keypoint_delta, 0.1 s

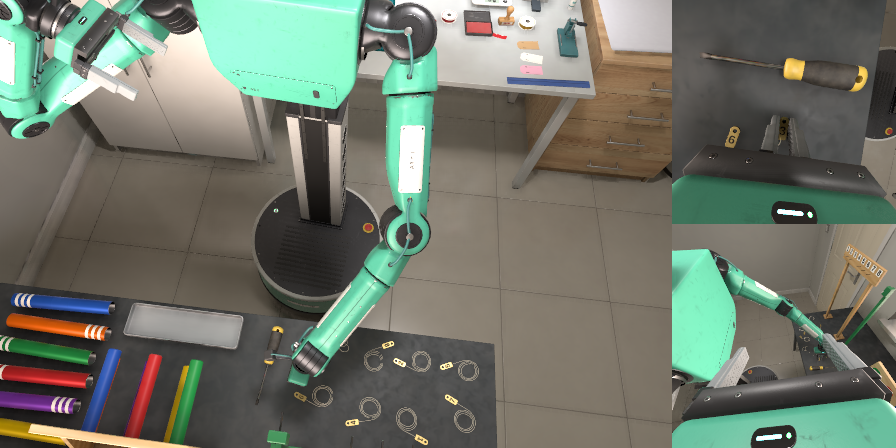R -322 581 595, 82 52 -23, -19 -13 -97, 110. L -113 1325 248, -25 96 7, 26 -1 97, 14. Camera 1343, 0 89 46, 100 0 0

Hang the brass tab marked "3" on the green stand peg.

R500500500500500500500500500 L500480500499500495501500504
